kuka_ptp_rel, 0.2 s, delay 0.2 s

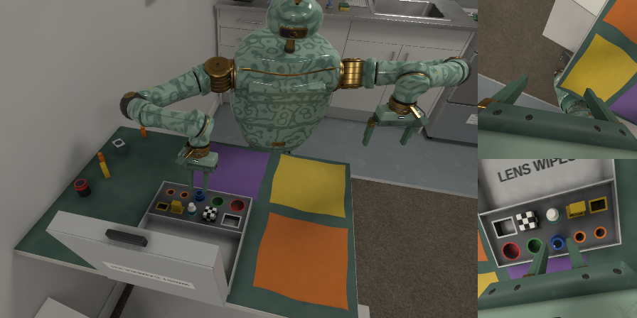R joints 84 67 -64 127 -146 118 32, 475 -308 87, 23 -7 -97, -27 -96 0, 36. L joints 136 64 -97 125 155 -123 105, 410 275 208, 0 0 -100, 0 -100 0, 110. Torso joints 202. Base. Camera 1104 -216 798, -73 4 -69, 4 100 1

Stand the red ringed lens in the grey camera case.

R: PTP_REL {A1 0.01, A2 0.02, A3 0.03, A4 0.09, A5 -0.01, A6 0.06, A7 0.03}
L: PTP_REL {A1 0.05, A2 0.07, A3 0.01, A4 0.07, A5 0.04, A6 -0.02, A7 0.03}
